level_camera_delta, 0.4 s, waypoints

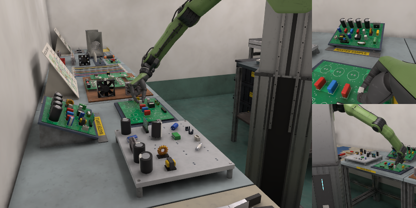R -83 413 1245, 20 83 -51, -95 5 -29, 1, tips 15 36 124, 16 59 125, 7 45 62, -10 43 55. Base. Camera 414, -1 33 94, 100 2 0

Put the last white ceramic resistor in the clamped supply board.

R500503500500500500499t502520492i503482493m500499501r500500500 B500500500
